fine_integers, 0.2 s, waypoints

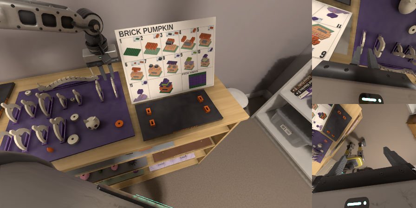R 316 -250 553, 0 0 -100, 0 -100 0, 110. L 473 335 116, 0 0 -100, -58 81 0, 20. Base. Head 17 53. Camera 111 21 506, 58 17 -80, 29 -96 0
31609,-25049,55330,-31415,1,-2,11000,47328,33518,11643,-9571,29918,-1,1954,0,0,0,2906,9262

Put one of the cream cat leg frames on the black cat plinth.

31618,-25001,55361,-31412,-4,-1,11000,47573,33226,10994,-9573,29917,-11,1954,-25,8,0,2898,9255
